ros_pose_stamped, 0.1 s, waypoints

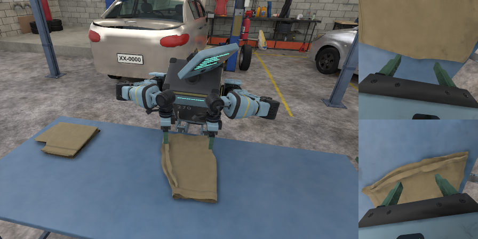R 532 -58 952, -1 0 -100, -97 -26 1, 85. L 523 165 953, 2 0 -100, -99 -16 -2, 85. Base. Camera 1403 201 1588, -84 -19 -51, -23 97 2
right_pose: {position: {x: 0.5320, y: -0.0576, z: 0.9520}, orientation: {x: 0.793, y: -0.609, z: -0.003, w: 0.001}}
right_gripper: {position: 0.0851}
left_pose: {position: {x: 0.5225, y: 0.1646, z: 0.9532}, orientation: {x: -0.761, y: 0.648, z: -0.009, w: 0.008}}
left_gripper: {position: 0.0849}
base: {forward: 0.0000, left: 0.0000, turn_left: 0.000}

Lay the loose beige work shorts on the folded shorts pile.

right_pose: {position: {x: 0.5333, y: -0.0471, z: 0.9419}, orientation: {x: 0.798, y: -0.602, z: -0.003, w: 0.002}}
left_pose: {position: {x: 0.5206, y: 0.1605, z: 0.9422}, orientation: {x: -0.774, y: 0.633, z: -0.014, w: 0.015}}
base: {forward: 0.0000, left: 0.0001, turn_left: 0.000}
